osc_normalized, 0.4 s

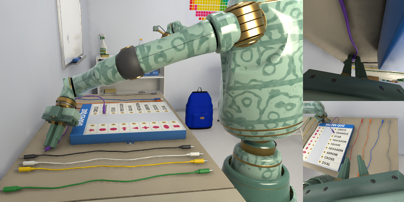R 530 -218 225, 40 58 -71, 82 -57 -1, 22. L 617 419 16, -5 67 -74, -100 -6 1, 11. Base. Camera 48 989 359, 36 -90 -26, -93 -37 1

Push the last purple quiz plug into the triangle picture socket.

[0.000, 0.000, 0.000, 0.000, 0.000, 0.000, 0.61, -0.013, -0.007, 0.189, -0.074, 0.000, 0.069, 0.99, 0.000, 0.000, 0.000]
